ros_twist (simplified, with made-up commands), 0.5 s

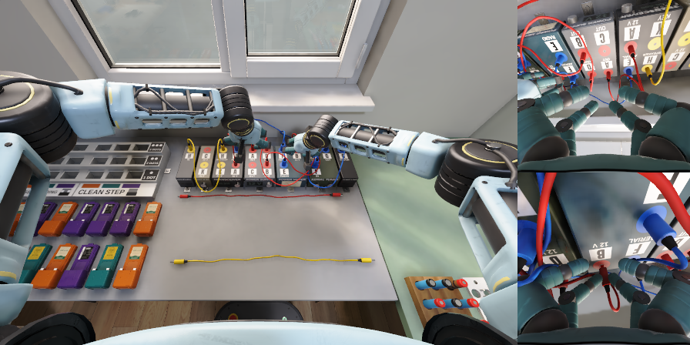R 650 -146 80, 49 14 -86, 1 99 16, 32, tips 19 -24 109, 19 24 109, -19 14 131, -19 -9 129. L 576 27 197, 47 -10 -88, 17 98 -1, 32, tips 19 24 109, 19 -24 109, -19 -16 131, -19 16 131. Base. Head 0 53. Camera 127 1 636, 60 0 -80, 0 -100 0

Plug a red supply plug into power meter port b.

right_twist: {linear: {x: -0.001, y: 0.002, z: 0.007}, angular: {x: 0.00, y: 0.00, z: 0.00}}
right_gripper: {position: 0.032}
right_thumb: {thumb_x: 0.000, thumb_y: 0.000, thumb_z: 0.000}
right_index: {index_x: 0.000, index_y: 0.000, index_z: 0.000}
right_middle: {middle_x: 0.000, middle_y: 0.000, middle_z: 0.000}
right_ring: {ring_x: 0.000, ring_y: 0.000, ring_z: 0.000}
left_twist: {linear: {x: 0.000, y: 0.000, z: 0.000}, angular: {x: 0.00, y: 0.00, z: 0.00}}
left_gripper: {position: 0.032}
left_thumb: {thumb_x: 0.000, thumb_y: 0.000, thumb_z: 0.000}
left_index: {index_x: 0.000, index_y: 0.000, index_z: 0.000}
left_middle: {middle_x: 0.000, middle_y: 0.000, middle_z: 0.000}
left_ring: {ring_x: 0.000, ring_y: 0.000, ring_z: 0.000}
cmd_vel: {linear: {x: 0.000, y: 0.000}, angular: {z: 0.000}}
head: {pan: 0.00, tilt: 0.00}
